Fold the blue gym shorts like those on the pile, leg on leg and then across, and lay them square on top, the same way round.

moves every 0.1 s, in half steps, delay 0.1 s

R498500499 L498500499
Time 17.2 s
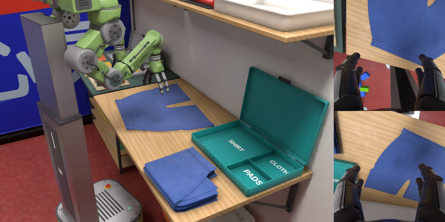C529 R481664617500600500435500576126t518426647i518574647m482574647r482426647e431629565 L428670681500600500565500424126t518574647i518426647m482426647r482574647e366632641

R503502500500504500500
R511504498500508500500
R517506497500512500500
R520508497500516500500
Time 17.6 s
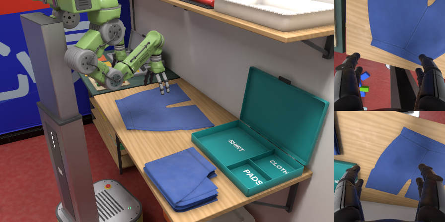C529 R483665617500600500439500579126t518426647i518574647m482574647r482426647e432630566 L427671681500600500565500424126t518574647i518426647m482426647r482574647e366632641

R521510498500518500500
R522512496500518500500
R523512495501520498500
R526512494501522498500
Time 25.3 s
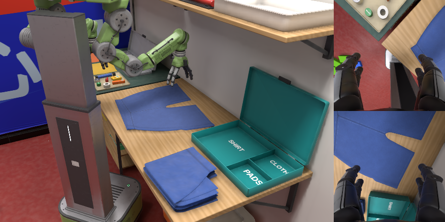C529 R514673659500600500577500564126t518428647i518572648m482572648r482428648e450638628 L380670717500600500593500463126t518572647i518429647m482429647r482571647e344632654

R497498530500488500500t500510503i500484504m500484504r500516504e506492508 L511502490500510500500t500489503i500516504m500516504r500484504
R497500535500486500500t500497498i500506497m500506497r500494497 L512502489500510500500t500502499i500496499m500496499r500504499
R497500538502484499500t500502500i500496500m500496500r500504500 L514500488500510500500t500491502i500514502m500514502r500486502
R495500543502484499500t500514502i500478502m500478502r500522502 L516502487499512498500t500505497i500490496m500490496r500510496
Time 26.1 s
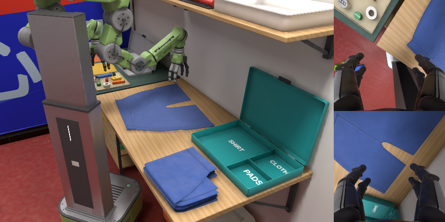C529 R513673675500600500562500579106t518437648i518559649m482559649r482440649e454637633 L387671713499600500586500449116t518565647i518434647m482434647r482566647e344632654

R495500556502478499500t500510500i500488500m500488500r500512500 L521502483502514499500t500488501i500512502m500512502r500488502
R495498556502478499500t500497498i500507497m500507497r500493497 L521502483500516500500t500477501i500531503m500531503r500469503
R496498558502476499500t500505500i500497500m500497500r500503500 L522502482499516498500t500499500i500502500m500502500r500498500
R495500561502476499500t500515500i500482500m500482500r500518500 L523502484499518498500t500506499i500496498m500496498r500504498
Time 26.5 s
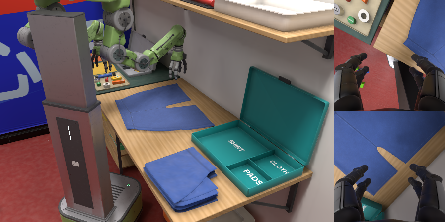C529 R513674687500600500549500587093t518444648i518554648m482554648r482446648e458637639 L391672710499600500580501440090t518553648i518447649m482447649r482553649e344632654

R493500562502476499500t500504500i500496500m500496500r500504500 L523502484500518500500t500505500i500501498m500501498r500499498
R493500562500476500500t500513499i500480499m500480499r500520499 L524502481500516500500t500485500i500526497m500526497r500474497
R496498563500476500500t500495499i500507498m500507498r500493498 L524504481499516498500t500498499i500500499m500500499r500500499
R497498564502476499500 L524504481499518498500t500500499i500493499m500493499r500507499
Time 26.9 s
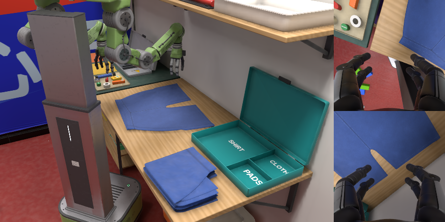C529 R512674700500600499533501595077t518452647i518545648m482545648r482455648e462636647 L397673707499600500572501430081t518552648i518455647m482455647r482545647e344632656

R494500564503476501500t500495500i500509499m500509499r500491499 L525502483500518500500t500501499i500490500m500490500r500510500
R493500562503476501500 L525502483500518500500t500498499i500497499m500497499r500503499
R495498561502474499500t500504500i500497500m500497500r500503500 L522502482499518498500t500497500i500502500m500502500r500498500
R495498561502476499500t500509500i500489500m500489500r500511500 L522502482499516498500t500495500i500505500m500505500r500495500
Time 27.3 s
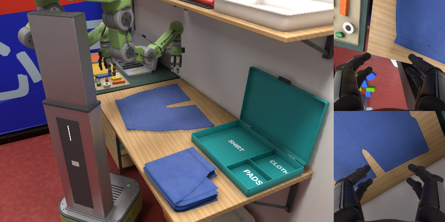C529 R511675716499600500513500599084t518450647i518550647m482550647r482450647e466633658 L403674703499600500561500420082t518549646i518451647m482451647r482549647e346633657

R495500561502476499500t500503500i500498500m500498500r500502500 L522502482500516500500t500487500i500517499m500517499r500483499
R494500559502478499500i500497500m500497500r500503500 L521502483500516500500t500497500i500503500m500503500r500497500
R495498556502478499500t500510499i500484498m500484498r500516498 L521502483499516498500t500491499i500515498m500515498r500485498
R496498554502480499500t500498500i500498500m500498500r500502500 L521502485499514498500t500502500i500497500m500497500r500503500
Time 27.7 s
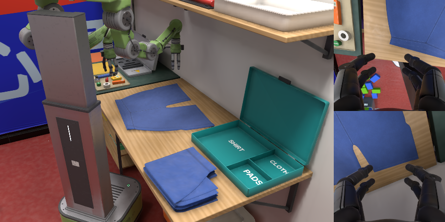C529 R510675727500600500498500600074t518455647i518545647m482545647r482455647e468630665 L408674700499600500552501415063t518540647i518461646m482461646r482539646e347633658

R496498549502480499500t500502500i500499500m500499500r500501500 L520502486500514500500t500501500i500499500m500499500r500501500
R495500547502480499500t500499500 L518502487500514500500t500502501
R494500546502482499500t500503500i500499500m500499500r500501500 L516500487502512499500t500498500i500500501m500500501r500500501
R495498543502484499500t500503499i500494499m500494499r500506499 L516500487501512497500i500501500m500501500r500499500
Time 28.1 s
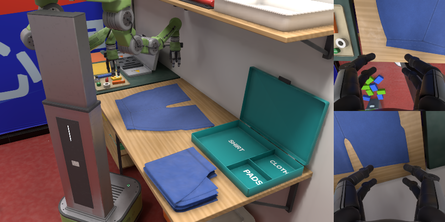C529 R509675740500600500481500598065t518458647i518540647m482540647r482460647e470624675 L413675697499600500541500409064t518541647i518461646m482461646r482539646e349633659

R496496540502484499500t500512498i500481497m500481497r500519497 L513502487499512498500t500498500i500502500m500502500r500498500
R496498536500486500500t500501500i500498500m500498500r500502500 L512502487500510500500t500496499i500506499m500506499r500494499
R496500531500488500500t500510499i500489499m500489499r500511499 L512500489500508500500t500488498i500517497m500517497r500483497
R497498529502488499500t500498501i500508502m500508502r500492502 L512500492500508500500t500497500i500504500m500504500r500496500
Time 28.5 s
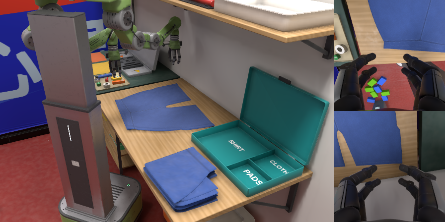C529 R508675748500600499470501596049t518465646i518530646m482530646r482470646e471618682 L416675695500600501534501406056t518537646i518464646m482464646r482536646e351633660

R496498524502490499500i500506501m500506501r500494501 L509500491500508500500t500502501i500497501m500497501r500503501
R497498513502494499500 L504500494
Re501462506
Li500498500m500498500r500502500
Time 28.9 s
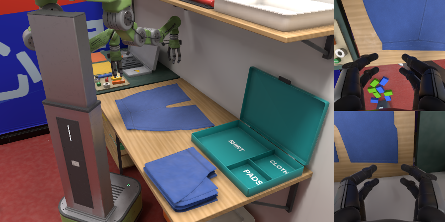C529 R508676753500600500465500594055t518464647i518535647m482535647r482465647e472616684 L418676694500600500530501405054t518536647i518466647m482466647r482534647e351633660

Re504462503
hold
hold
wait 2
L496498497
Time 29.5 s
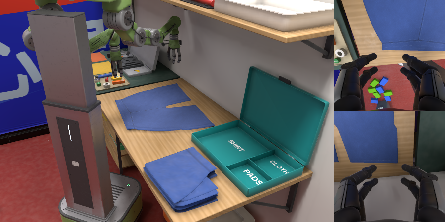C529 R508676753500600500465500594055t518464647i518536647m482536647r482464647e472616684 L418676694500600500530500405056t518536647i518464647m482464647r482536647e351633660

hold
hold
hold
R497500499 L497504499
R497510499e502508504 L497514499e503514501
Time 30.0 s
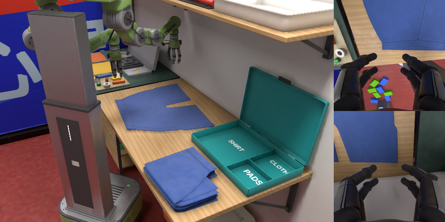C529 R508676753500600500465500594055t518464647i518536647m482536647r482464647e472616684 L418675694500600500530500405056t518536647i518464647m482464647r482536647e351633660

R499526498e502524504 L499526498e503528501
R498540496e501538502 L499538498e503540501
R499548498e501542502 L499550498e501546502
R497550499e501544502 L499550498e500548500
